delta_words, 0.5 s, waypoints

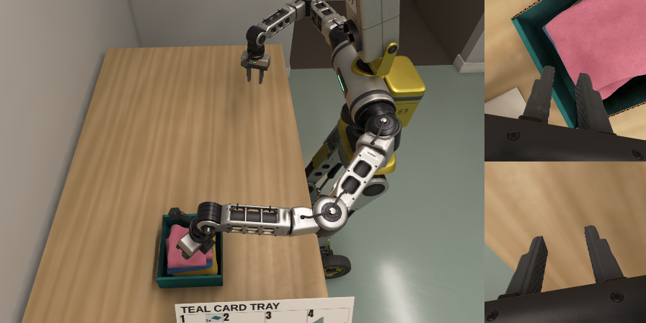R 54 996 1217, 0 100 0, -96 1 30, 40. L -149 969 429, -33 94 -1, 60 22 77, 24. Base. Camera 1128, 0 79 61, 100 0 0

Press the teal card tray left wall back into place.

R right 0 L left 6 down 36 near 35 tipaway 13 ccw 29 tipleft 9 B500500500
